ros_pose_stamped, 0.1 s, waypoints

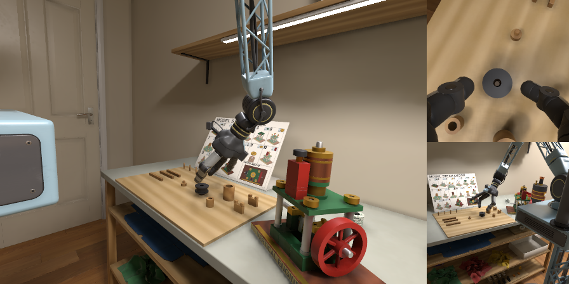R 625 121 887, -15 56 -82, 97 26 0, 58, tips 0 -42 176, 30 125 157, 0 39 178, -30 125 157. Camera 132 -349 1096, 73 66 -15, 68 -74 5
pose: {position: {x: 0.6248, y: 0.1210, z: 0.8866}, orientation: {x: -0.580, y: -0.757, z: -0.183, w: 0.241}}
gripper: {position: 0.0582}
thumb: {thumb_x: 0.0000, thumb_y: -0.0420, thumb_z: 0.1759}
index: {index_x: 0.0303, index_y: 0.1249, index_z: 0.1566}
middle: {middle_x: 0.0000, middle_y: 0.0394, middle_z: 0.1782}
ring: {ring_x: -0.0303, ring_y: 0.1250, ring_z: 0.1567}

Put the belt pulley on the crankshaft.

pose: {position: {x: 0.6241, y: 0.1254, z: 0.8652}, orientation: {x: -0.580, y: -0.756, z: -0.183, w: 0.240}}
gripper: {position: 0.0587}
index: {index_x: 0.0303, index_y: 0.1251, index_z: 0.1567}
middle: {middle_x: 0.0000, middle_y: 0.0398, middle_z: 0.1782}
ring: {ring_x: -0.0303, ring_y: 0.1260, ring_z: 0.1563}
